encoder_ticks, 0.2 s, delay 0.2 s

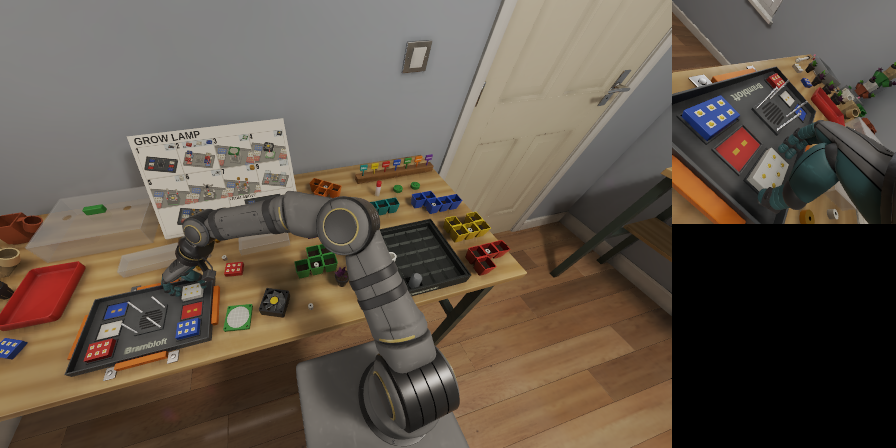R joints -4 51 56 83 -20 38 -38, 403 414 29, 0 -1 -100, 1 100 -1, 49, tips 12 8 104, 18 69 105, 5 70 105. Torso joints 453. Base. Camera 16 139 604, 65 -18 -74, -26 -96 0
1997,2627,2683,2989,1823,2476,1610,49,12,8,104,18,69,105,5,70,105,453,0,0,2048

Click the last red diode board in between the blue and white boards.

2066,2544,2739,2958,1875,2586,1603,61,13,2,104,18,76,105,3,76,105,453,0,0,2048
